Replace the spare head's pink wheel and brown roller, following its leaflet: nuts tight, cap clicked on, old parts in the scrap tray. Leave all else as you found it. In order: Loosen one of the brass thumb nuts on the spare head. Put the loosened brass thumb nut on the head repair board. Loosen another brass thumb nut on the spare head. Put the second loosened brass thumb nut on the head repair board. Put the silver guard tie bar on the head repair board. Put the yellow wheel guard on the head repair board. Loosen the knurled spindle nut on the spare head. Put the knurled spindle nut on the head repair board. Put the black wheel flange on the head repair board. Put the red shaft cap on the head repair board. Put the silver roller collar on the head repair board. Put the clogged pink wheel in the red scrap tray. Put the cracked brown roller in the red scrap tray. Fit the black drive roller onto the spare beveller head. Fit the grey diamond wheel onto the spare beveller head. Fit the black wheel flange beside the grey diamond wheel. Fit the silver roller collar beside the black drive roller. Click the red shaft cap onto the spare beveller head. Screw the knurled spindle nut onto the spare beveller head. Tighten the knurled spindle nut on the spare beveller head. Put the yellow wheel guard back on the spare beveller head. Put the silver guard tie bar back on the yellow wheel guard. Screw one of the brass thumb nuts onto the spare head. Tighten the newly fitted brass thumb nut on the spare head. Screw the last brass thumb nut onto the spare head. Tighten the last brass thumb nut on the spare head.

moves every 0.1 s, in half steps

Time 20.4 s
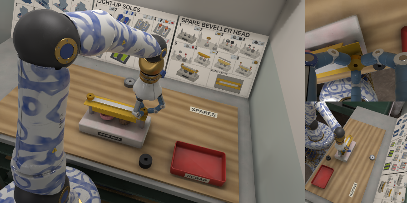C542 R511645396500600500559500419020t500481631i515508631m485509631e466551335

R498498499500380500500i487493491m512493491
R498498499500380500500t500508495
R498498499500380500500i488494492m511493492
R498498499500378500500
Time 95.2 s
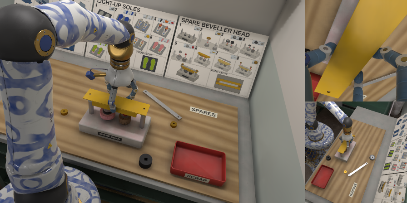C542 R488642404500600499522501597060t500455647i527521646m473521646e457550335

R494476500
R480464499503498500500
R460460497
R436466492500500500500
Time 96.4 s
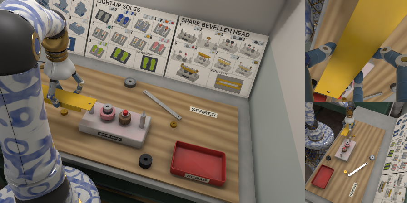C542 R443639401501600500523500597060t500454647i527521645m473521645e455548325

R412554492
R419562493
R429570494
R443576496e453514533
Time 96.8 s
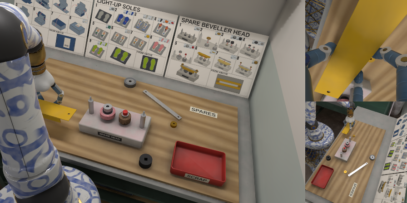C542 R424654399501600500523500597060t500454647i527521645m473521645e448550332

R460576497
R476568498
R490554499i493489497m507489497
R500542500
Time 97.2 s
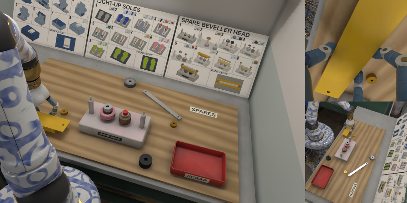C542 R419668398500600499523500597060t500454647i527521645m473521645e439553338

R502530501
R502516501
R500506500
hold
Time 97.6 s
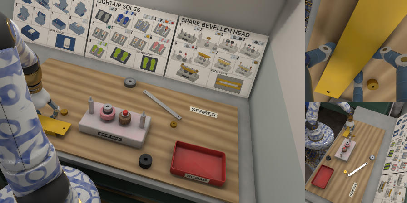C542 R419671398500600500523500597060t500454647i527521645m473521645e438554341

hold
Rt500517497i493491497m507491497
Rt500508499i497495499m503495499
Rt500499500i500500501m500500501
Ri501500500m499500500
Rt500499500i502501500m498501500
Rt500499500i502501500m498501500
Rt500497500i503501500m497501500
Rt500492499i513504500m487504500
Rt500494500i513503501m487503501
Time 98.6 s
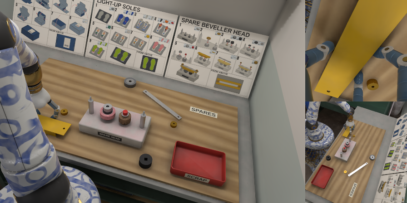C542 R419671398500600500523500597071t500449647i532523646m469523646e438554341

Rt500498500i511502501m489502501
Rt500503500
R500492500t500504500i503500500m497500500
R500480500t500501500i500499500m500499500
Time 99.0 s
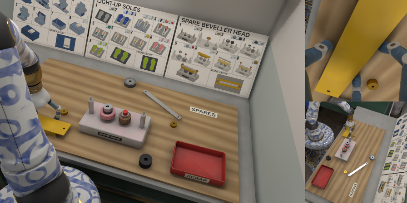C542 R419671399500600500523500597084t500448647i542525647m458525647e438554340

R501466498t500505500i495496500m505496500
R501460498500502500500t500510500i490494500m510493500
R506450500500514500500t500512500i490494500m510494500
R513438503500532500500t500512500i490494500m511494500
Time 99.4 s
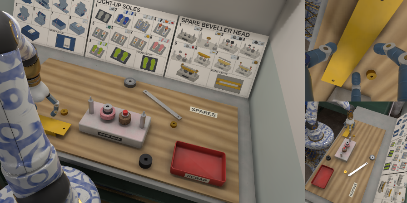C542 R419662398500600500527500596066t500457647i535520647m465520647e442552336

R524432502500556500500t500512500i489494500m511494500
R534434503500578500500t500512500i494496500m505497500
R544442504498592499500t500505500i495497500m505497500
R554450504498598499500t500502500i499499500m501499500
